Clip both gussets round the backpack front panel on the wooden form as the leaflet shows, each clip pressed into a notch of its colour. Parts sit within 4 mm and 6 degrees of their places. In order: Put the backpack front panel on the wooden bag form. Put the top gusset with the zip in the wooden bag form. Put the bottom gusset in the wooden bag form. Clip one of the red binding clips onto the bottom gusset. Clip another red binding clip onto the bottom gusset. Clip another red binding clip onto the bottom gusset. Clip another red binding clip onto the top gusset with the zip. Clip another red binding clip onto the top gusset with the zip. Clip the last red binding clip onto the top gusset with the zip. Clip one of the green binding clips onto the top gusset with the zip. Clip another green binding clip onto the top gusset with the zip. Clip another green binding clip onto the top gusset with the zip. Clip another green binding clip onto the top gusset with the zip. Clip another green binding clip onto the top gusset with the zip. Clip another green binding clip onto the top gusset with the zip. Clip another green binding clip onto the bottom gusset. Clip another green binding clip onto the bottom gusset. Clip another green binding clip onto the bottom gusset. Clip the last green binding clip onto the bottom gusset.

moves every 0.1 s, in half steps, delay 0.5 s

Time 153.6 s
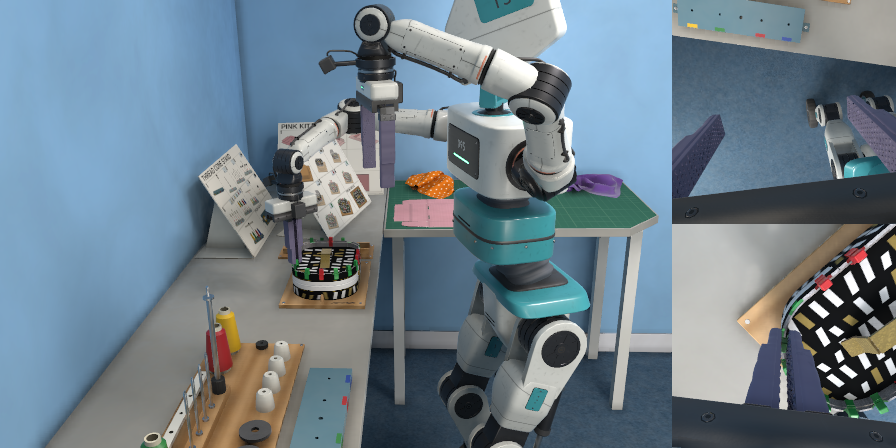C520 R468673653500600500582500557007e510590713 L517586544500600500483500599128e584549528

hold
R502512501
R502506501
R502498501
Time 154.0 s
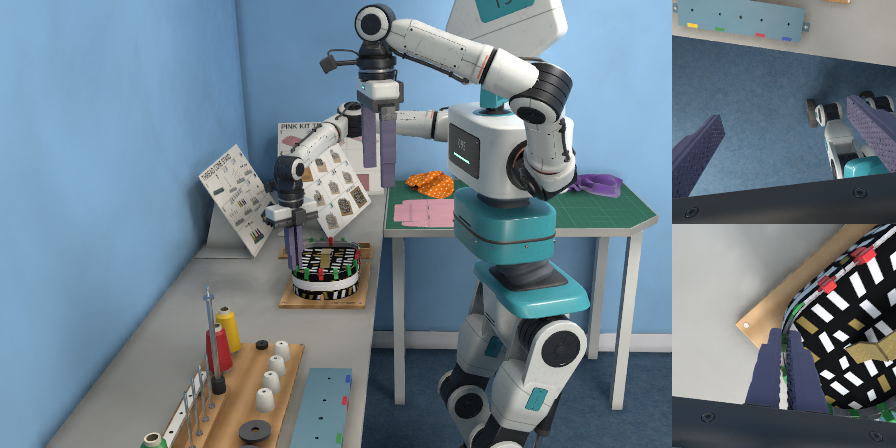C520 R468677653499600500582501557007e510592713 L517586544500600500483500599128e584549528

R502492501
R500490500
hold
hold
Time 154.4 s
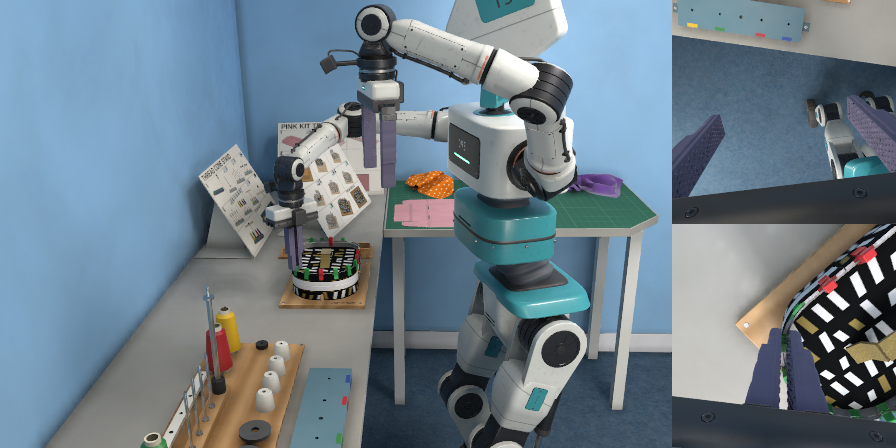C520 R468677653500600500582500557007e510592713 L517586544500600500483500599128e584549528

hold
R500504500
R500506500
R500508500
